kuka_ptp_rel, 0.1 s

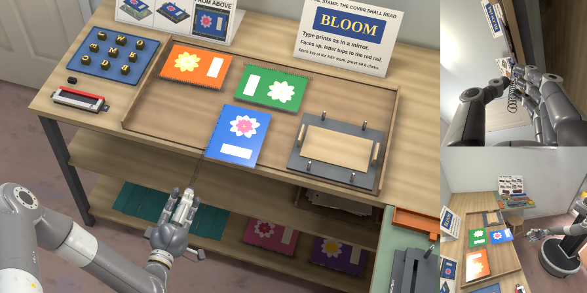R joints -43 98 -33 111 73 -110 -83, 664 -3 19, 100 2 0, -1 32 -95, 11, tips 0 -20 176, 30 8 178, 0 14 178, -30 8 178. Torso joints 823. Base. Camera -32 -344 1303, 56 19 -81, 32 -95 -1

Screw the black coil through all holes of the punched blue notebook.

PTP_REL {A1 1.39, A2 -0.64, A3 0.74, A4 -0.14, A5 -0.45, A6 -1.73, A7 11.11}
GRIP(0.0)
SET_thumb({thumb_x 0.0, thumb_y 3.3, thumb_z -2.2})
SET_index({index_x 0.0, index_y -1.9, index_z -1.2})
SET_middle({middle_x 0.0, middle_y -2.1, middle_z -1.1})
SET_ring({ring_x 0.0, ring_y -1.9, ring_z -1.2})
